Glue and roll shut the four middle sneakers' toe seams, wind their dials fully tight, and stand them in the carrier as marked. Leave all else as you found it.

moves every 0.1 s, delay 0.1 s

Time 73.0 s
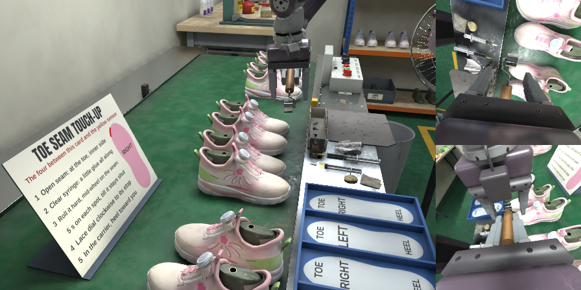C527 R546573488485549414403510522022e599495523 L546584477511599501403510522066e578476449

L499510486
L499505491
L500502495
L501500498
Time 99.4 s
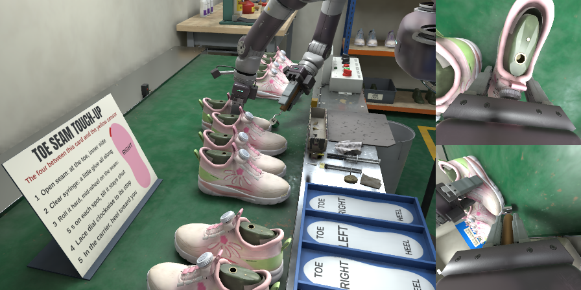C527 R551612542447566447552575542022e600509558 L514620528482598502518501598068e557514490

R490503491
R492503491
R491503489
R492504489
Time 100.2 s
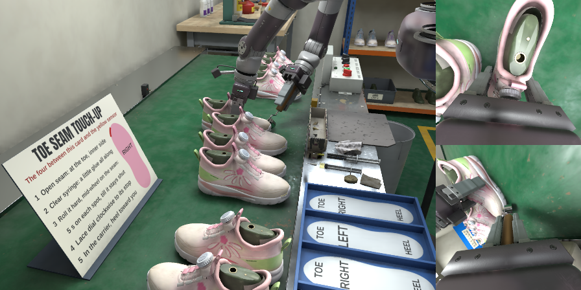C527 R549612541448568449553573543022e598508557 L514620528481598502521502598068e557514490

hold
hold
hold
hold
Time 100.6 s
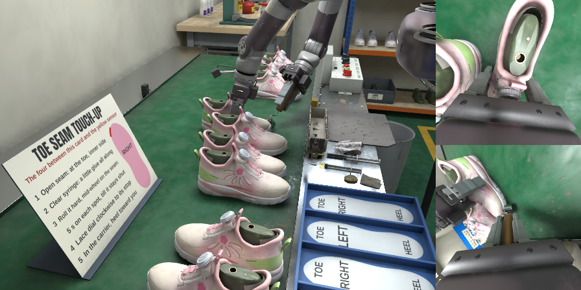C527 R549612541448568449553573543022e598508556 L514620528481598502521502598068e557514490

hold
hold
R497503493
R501502497
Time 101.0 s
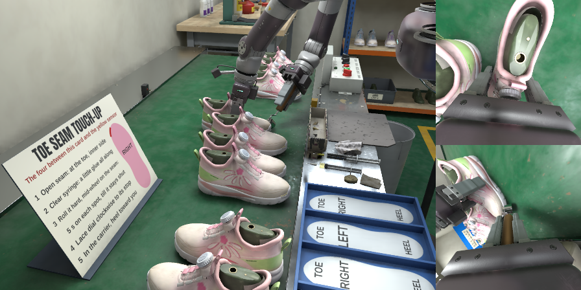C527 R549612541448568449553573543022e598508557 L514620528481598502521502598068e557514490

R505501502
R507501506
R504501503
R498501497
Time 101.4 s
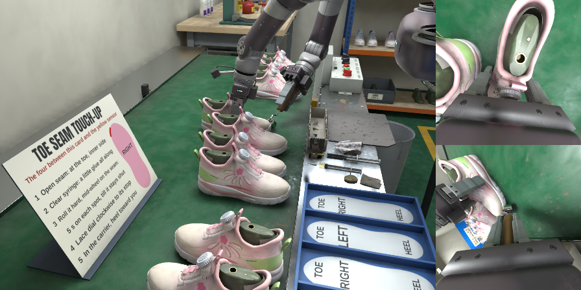C527 R550613542447566447552575541022e600509559 L514620528482598502519501598068e557514490

R493502492
R490502490
R491503490
R490503488
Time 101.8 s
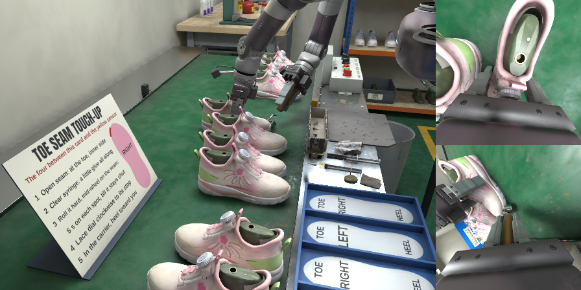C527 R549612541448568448553573543022e598508557 L514620528482598502519501598068e557514490

hold
R492504489
hold
hold
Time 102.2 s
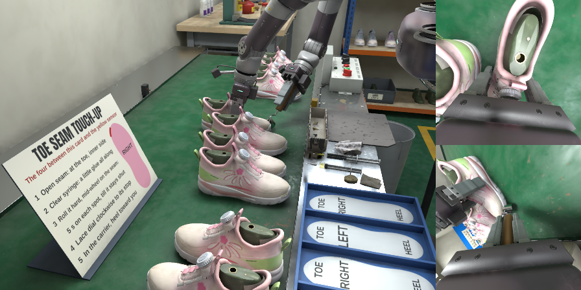C527 R549612541448569449554573543022e598508557 L514620528481598503520501598068e557514490

hold
hold
hold
hold
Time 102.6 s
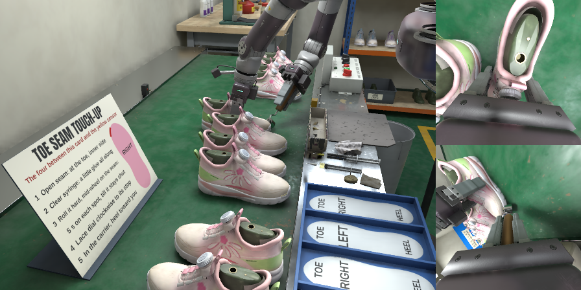C527 R549612541448569449553573543022e598508557 L514620528481598503521501598068e557514490

hold
hold
hold
hold
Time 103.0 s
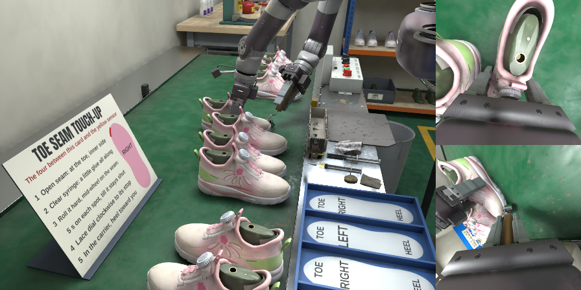C527 R548612541448569449553573543022e598508557 L514620528481598503521501598068e557514490

hold
hold
hold
hold
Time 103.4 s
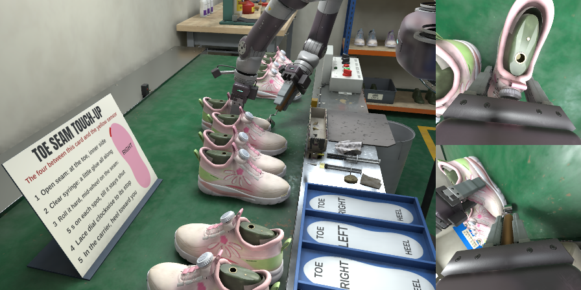C527 R548612541448569449553573543022e598508556 L514620528481598503521501598068e557514490

hold
hold
hold
hold
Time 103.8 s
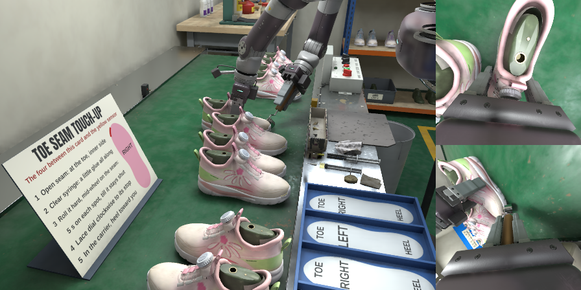C527 R548612541447568450553573543022e598508556 L514620528481598503521501598068e557514490

hold
hold
hold
hold
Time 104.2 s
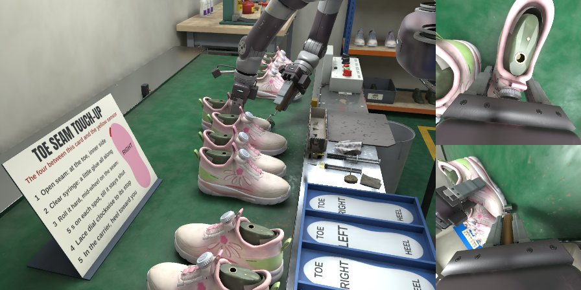C527 R548612541447568450553573543022e598508556 L514620528481598503521501598068e557514490

hold
hold
hold
hold
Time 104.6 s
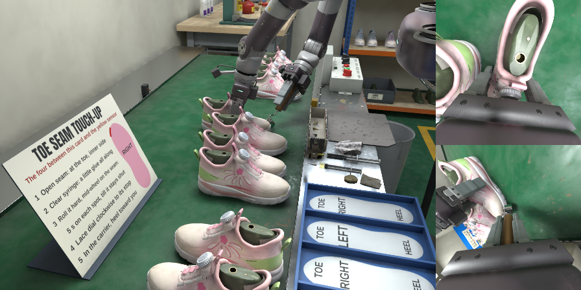C527 R548612541447568450553573543022e598508556 L514620528481598503521501598068e557514490

hold
hold
hold
hold
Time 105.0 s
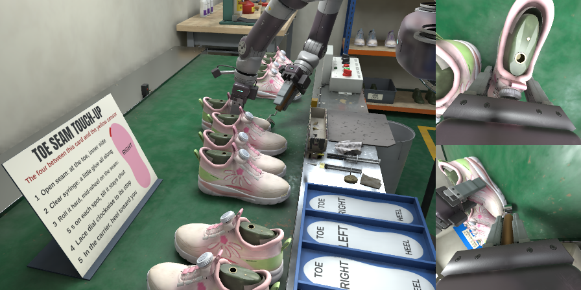C527 R548612541447568450553573543022e598508556 L514620528481598503521501598068e557514490

hold
hold
hold
hold
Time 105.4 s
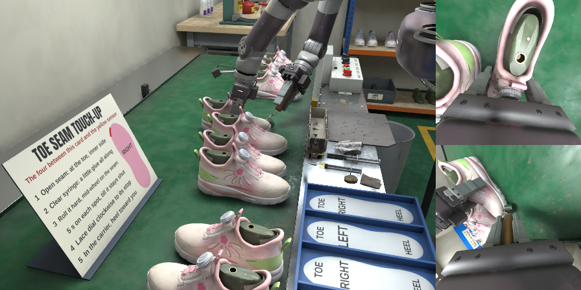C527 R548612541447568450553573543022e598508556 L514620528481598503521501598068e557514490

hold
hold
R493504488
hold
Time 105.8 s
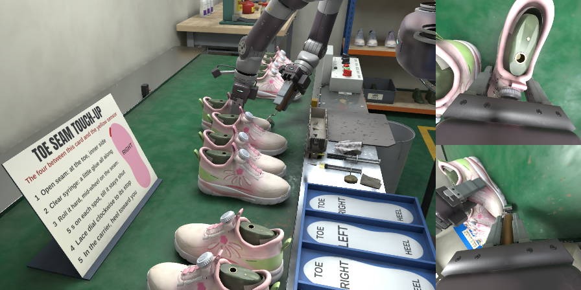C527 R548612541447568450553573543022e598508556 L514620528481598503521501598068e557514490

hold
R493504487
hold
hold
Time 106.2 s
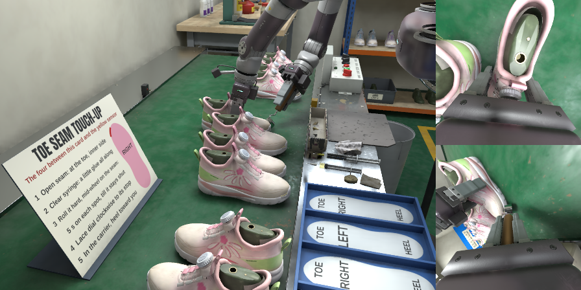C527 R548612541447569450554573543022e598507556 L514620528481598503521501598068e557514490

hold
R492505487
hold
hold
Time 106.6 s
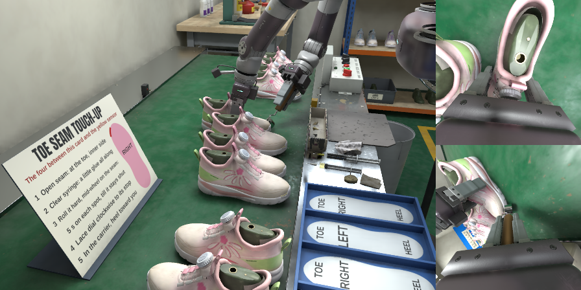C527 R548612541447569450554573543022e598508556 L514620528481598503522501598068e557514490

R493505488
hold
R492505487
hold
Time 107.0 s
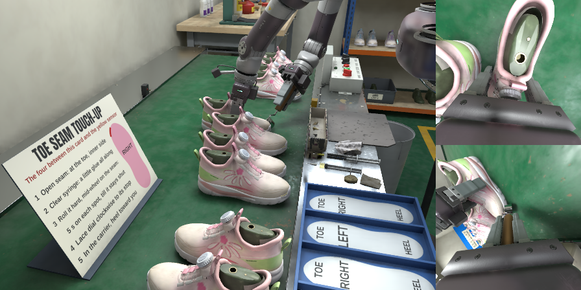C527 R548612541447568450553573543022e598508556 L514620528481598503522501598068e557514490

hold
hold
hold
hold
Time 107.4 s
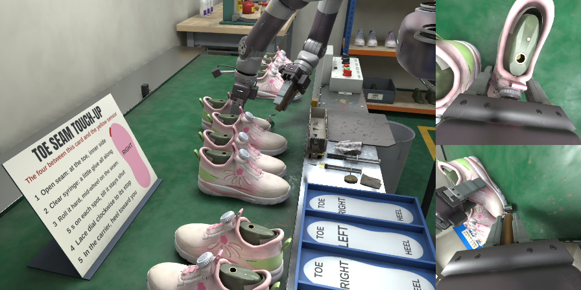C527 R548612541447569450553573543022e598508556 L514620528481598503522501598068e557514490

hold
hold
hold
hold
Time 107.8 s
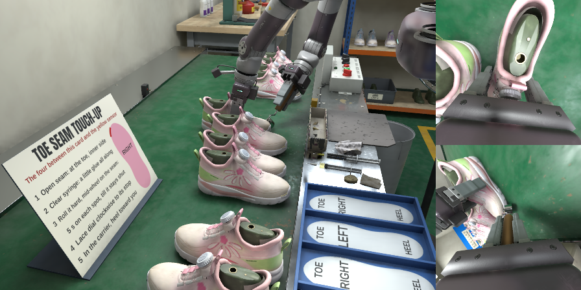C527 R548612541447569450553573543022e598508556 L514620528481598503522501598068e557514490

hold
hold
hold
hold
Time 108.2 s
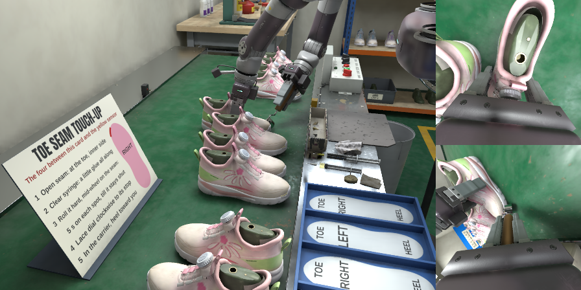C527 R548612541447569450553573543022e598508556 L514620528481598503522501598068e557514490

hold
hold
hold
hold
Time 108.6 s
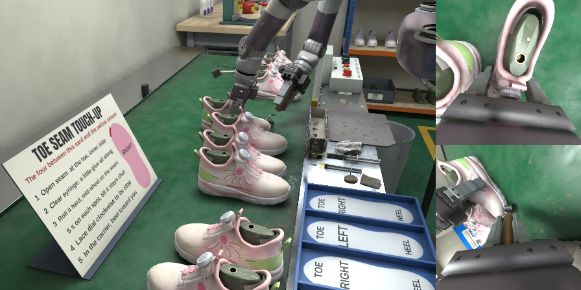C527 R548612541447569450553573543022e598508556 L514620528481598503522501598068e557514490

hold
hold
hold
hold
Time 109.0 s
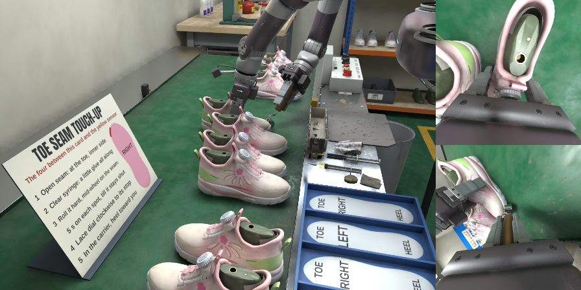C527 R548612541447569450553573543022e598508556 L514620528481598503522501598068e557514490

hold
hold
hold
hold
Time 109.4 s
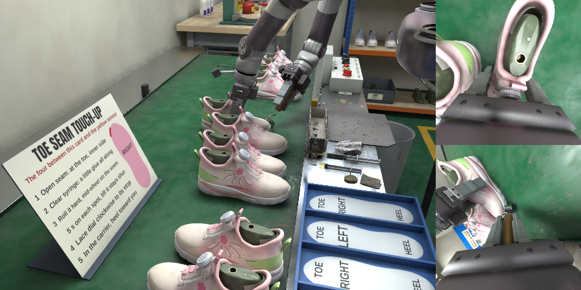C527 R548612541447569450553573543022e598508556 L514620528481598503522501597068e557514490

hold
hold
hold
hold
